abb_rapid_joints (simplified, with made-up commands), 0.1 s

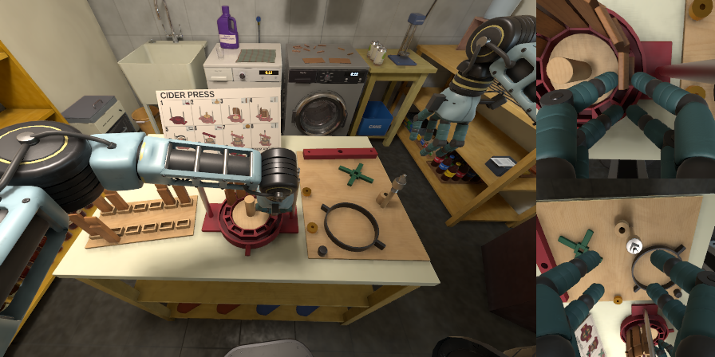R joints 89 65 -68 76 -95 110 19, 499 -449 1104, -1 1 -100, -99 15 1, 45, tips 19 -30 131, 19 30 131, -19 30 131, -19 -30 131. L joints 97 7 -104 98 -107 75 -2, 456 -61 965, 36 -3 -93, -13 -99 -2, 10, tips 19 13 131, 19 -14 131, -19 -10 131, -19 8 131. Torso joints 728. Base. Head -6 48. Camera 133 -11 1427, 67 -7 -74, -11 -99 0
T_ROB_R: MoveAbsJ [88.7,64.9,-67.8,76.3,-95.3,110.3,19.3], v10, fine, tool0;
T_ROB_R: g_MoveTo 44.7;
T_ROB_R: Set_thumb [18.6,-30.4,130.6];
T_ROB_R: Set_index [18.6,30.4,131.0];
T_ROB_R: Set_middle [-18.6,29.5,130.8];
T_ROB_R: Set_ring [-18.6,-30.2,131.1];
T_ROB_L: MoveAbsJ [96.8,7.1,-104.0,98.4,-107.4,75.2,-2.1], v10, fine, tool0;
T_ROB_L: g_MoveTo 10.4;
T_ROB_L: Set_thumb [18.6,12.8,130.7];
T_ROB_L: Set_index [18.6,-13.8,131.1];
T_ROB_L: Set_middle [-18.6,-9.8,130.5];
T_ROB_L: Set_ring [-18.6,8.5,130.8];
Set_torso [728.0];
Set_base [0.0,0.0,0.0];
Set_head [-6.3,47.5];

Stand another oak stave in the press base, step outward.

T_ROB_R: MoveAbsJ [88.7,64.9,-67.8,76.4,-95.2,110.3,19.4], v10, fine, tool0;
T_ROB_R: g_MoveTo 44.6;
T_ROB_R: Set_thumb [18.6,-31.2,130.5];
T_ROB_R: Set_middle [-18.6,29.9,130.8];
T_ROB_R: Set_ring [-18.6,-29.7,131.2];
T_ROB_L: MoveAbsJ [96.8,7.2,-104.0,98.6,-107.4,75.2,-2.1], v10, fine, tool0;
T_ROB_L: g_MoveTo 12.9;
T_ROB_L: Set_thumb [18.6,14.6,130.7];
T_ROB_L: Set_index [18.6,-15.9,131.1];
T_ROB_L: Set_middle [-18.6,-13.7,130.5];
T_ROB_L: Set_ring [-18.6,13.9,130.8];
